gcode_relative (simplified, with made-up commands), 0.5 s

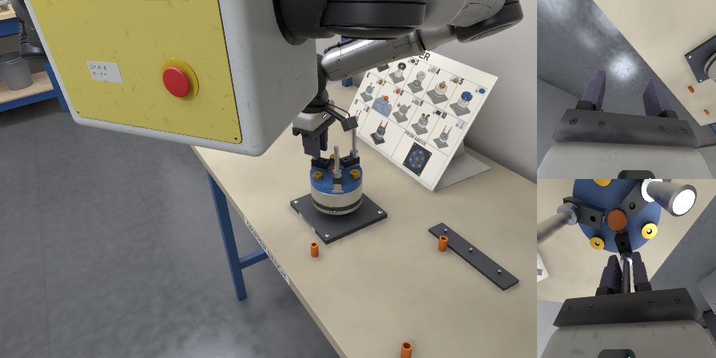R 353 -20 173, 1 0 -100, -98 18 -1, 19. L 348 261 229, 0 0 -100, -1 -100 0, 60. Base. Camera -427 -365 698, 70 43 -58, 45 -88 -11

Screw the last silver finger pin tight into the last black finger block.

T1 G91 G1 X0.0 Y0.0 Z0.0 A0.0 B0.0 C-4.4 S0.4
